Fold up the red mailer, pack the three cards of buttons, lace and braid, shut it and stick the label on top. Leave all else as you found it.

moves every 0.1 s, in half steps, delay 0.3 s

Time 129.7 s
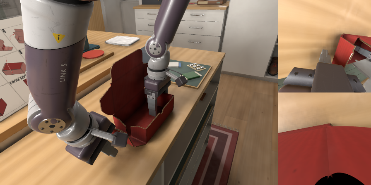C533 R509602380499600498556503583064e537487376 L476597330525589537550455574000e489489300

L507506523503500496500
L517504539507500493500
L519494541509500493500
L514482532511500493500
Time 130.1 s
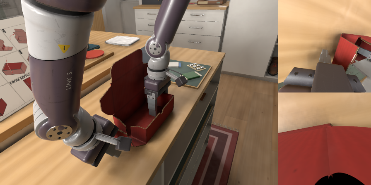C533 R509602380499600498556502583063e537487376 L477599331526588539550453573000e489490300

L509474525511500491500
L505474521509500493500
L503474519507500495500
L502474516505502497500
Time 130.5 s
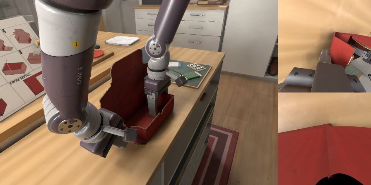C533 R509602380499600498556502583063e537487376 L481597337529585544548447570000e490489303

L502474514503502496500
L502476514
L505480519
L507488523
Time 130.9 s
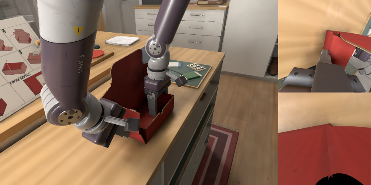C533 R509602380499600498556502583063e537487376 L483590341532581548546442567000e492486303

L509498525500500500500
L507504523496500501500
L503510519489500507500
L502514516484500512500
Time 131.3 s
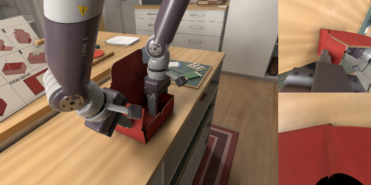C533 R509602380499600498556502583063e537487376 L486585344533581548546441567000e494482305

L498516512475500517500
L497518510471500518500
L497518510480500513500
hold
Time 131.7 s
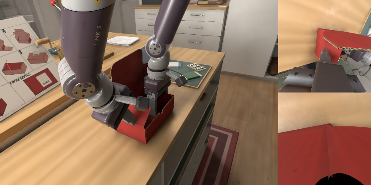C533 R509602380499600498556502583063e537487376 L488586347527587541549451572000e499478311

L495516507
hold
L495518507496500501500
L497520508480500511500
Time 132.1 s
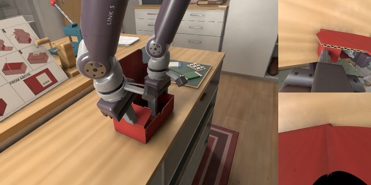C533 R509602380499600498556502583064e537487376 L488586347519593530553465577000e502476314

L499524508462500523500
L499526508458500528500
L501528508462500527500
L499528508469500520500
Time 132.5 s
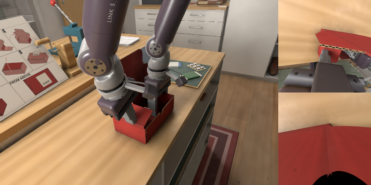C533 R509602380499600498556502583064e537487376 L488586347514597521554475580000e505474319

L495526505480500515500
L494520503489500509500
hold
hold
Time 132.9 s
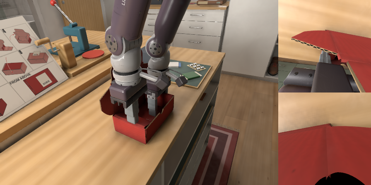C533 R509602380499600498556503583064e537487376 L489588348499600498556503583000e511475326

hold
L494502501509502493500
L491490495518502486534
L479492477527500478500
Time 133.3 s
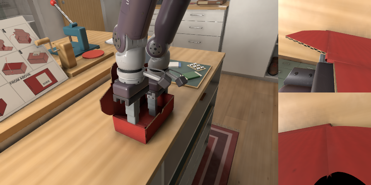C533 R509602380499600498556503583064e537487376 L488588348495600493556509583000e512476328

L467498459538500473540
L460510454545500468528
L463520461549500466500
L474526480551500467500
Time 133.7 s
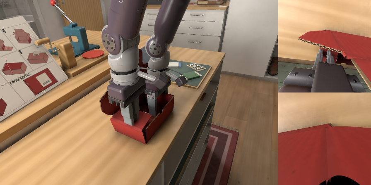C533 R509602380499600498556503583064e537487376 L487586346504600504556494583030e508473322

L486526498549498468496
L494522511538498475500
L502516518525500483494
L509508525
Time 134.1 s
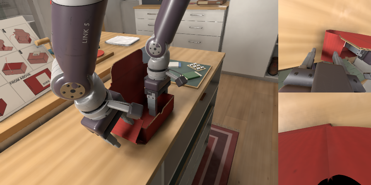C533 R509602380499600498556502583063e537487376 L482589337526589537550455574058e494480305

L514502530500500500492
L516496532489500509500
L515494534478500515492
L514496532471500518500
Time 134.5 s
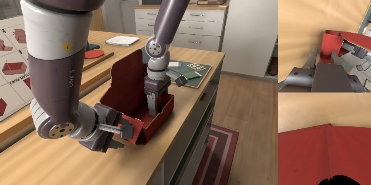C533 R509602380499600498556502583063e537487376 L483591340537576554543435563048e489489301

L512502530469500520506
L509510525464500523500
L503516521462500525500
L500518514460500527500
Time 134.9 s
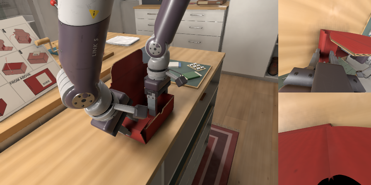C533 R509602380499600498556502583064e537487376 L487589346529586542548449571033e496482310

L497520508458500528495
L494522503458500528500
L492522501460500527490
L488516498466500524500
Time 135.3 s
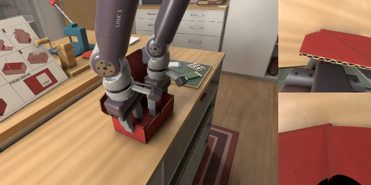C533 R509602380499600498556502583064e537487376 L490592349512598517555479581039e504478321

L486512498475500519490
L486510496486500510490
L488508498494500503490
L488508498498500502490
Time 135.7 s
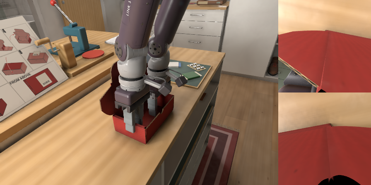C533 R509602380499600498556502583063e537487376 L489594348493599489556513582027e512480331

hold
hold
L490510501496500501504
hold
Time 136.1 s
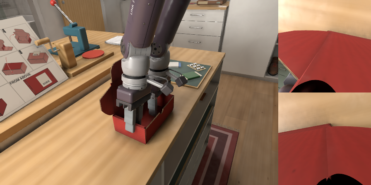C533 R509602380499600498556503583064e537487376 L488594347489598484555520581021e513480332

L490510501
hold
hold
L492504501505502497492
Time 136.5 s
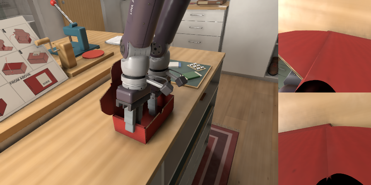C533 R509602380499600498556503583064e537487376 L488594347489598484555519582020e513480332

L494498503514502490500
L494496503518500484491
L494496503520500485492
L494498503513500492493
hold
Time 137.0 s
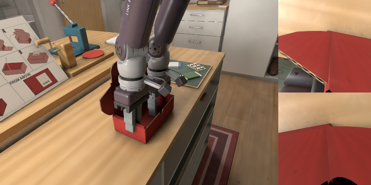C533 R509602380499600498556503583063e537487376 L488593347495600492556510582015e511479330

L495504505500500500500
L495506505
L495508505500500500497
L495508505500500500497
